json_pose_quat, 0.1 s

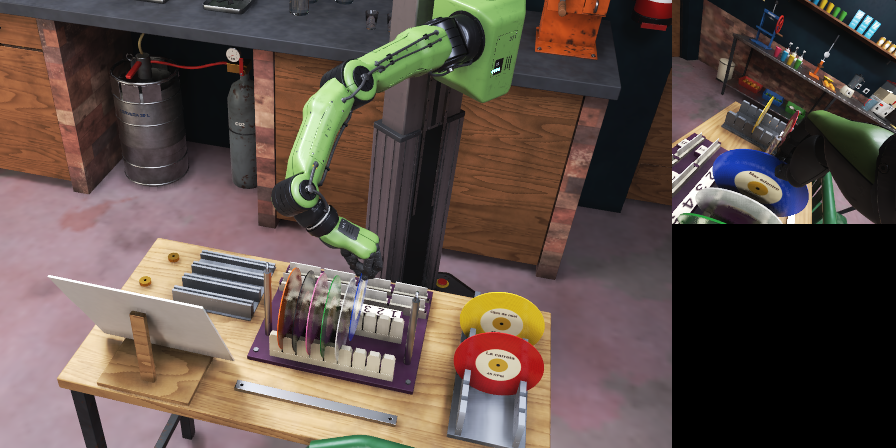R 351 -634 1032, 4 16 -99, 80 58 13, 0, tips 15 41 124, 23 53 125, 6 52 125, -10 42 56. Base. Camera 1116 -1383 1956, -60 53 -60, 64 77 4
{"arm": {"position": [0.351, -0.634, 1.032], "rotation": [0.021, -0.450, -0.889, -0.081], "gripper": 0.000, "thumb": [0.015, 0.041, 0.124], "index": [0.023, 0.053, 0.125], "middle": [0.006, 0.052, 0.125], "ring": [-0.010, 0.042, 0.056]}, "base": [0.000, 0.000, 0.000]}

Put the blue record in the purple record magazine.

{"arm": {"position": [0.351, -0.634, 1.033], "thumb": [0.016, 0.055, 0.118], "index": [0.022, 0.045, 0.122], "middle": [0.005, 0.045, 0.121]}}
